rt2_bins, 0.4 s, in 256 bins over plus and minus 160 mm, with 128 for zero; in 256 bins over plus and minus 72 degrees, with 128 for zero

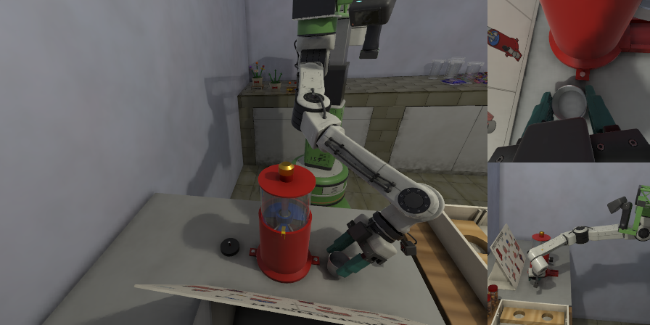R 907 234 35, 34 -55 -77, -85 -53 0, 49. Base. Camera 1300 225 536, -73 -45 -51, -48 87 -7

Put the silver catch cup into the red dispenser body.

0 127 128 130 128 128 128 149 128 128 128
